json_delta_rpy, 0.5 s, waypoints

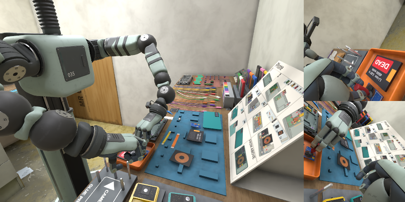R 461 -243 92, 15 14 -98, 69 69 20, 29, tips 13 11 91, 13 67 91, 6 37 62, -8 34 55. L 438 -109 40, -6 -26 -96, 39 88 -27, 5, tips 11 -31 104, 19 -48 105, 5 -48 105, -9 -36 47. Base. Camera 614 -508 381, -29 88 -38, 95 29 -6

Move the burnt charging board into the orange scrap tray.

{"right": {"position": {"x": -0.2, "y": -0.6, "z": -0.1}, "grip": 0.36, "thumb": {"thumb_x": -0.2, "thumb_y": -0.7, "thumb_z": -0.1}, "index": {"index_x": -0.4, "index_y": 0.0, "index_z": -0.3}, "middle": {"middle_x": 0.0, "middle_y": 0.0, "middle_z": 0.1}, "ring": {"ring_x": 0.0, "ring_y": 0.0, "ring_z": 0.1}}, "left": {"position": {"x": 4.1, "y": 7.4, "z": -1.4}, "rotation": {"roll": -18.7, "pitch": 7.8, "yaw": -1.6}, "grip": 0.00, "thumb": {"thumb_x": 1.1, "thumb_y": -11.4, "thumb_z": -3.5}, "index": {"index_x": -0.9, "index_y": 7.4, "index_z": -3.0}, "middle": {"middle_x": 0.0, "middle_y": 5.9, "middle_z": -2.0}, "ring": {"ring_x": 0.0, "ring_y": 0.3, "ring_z": 0.3}}}
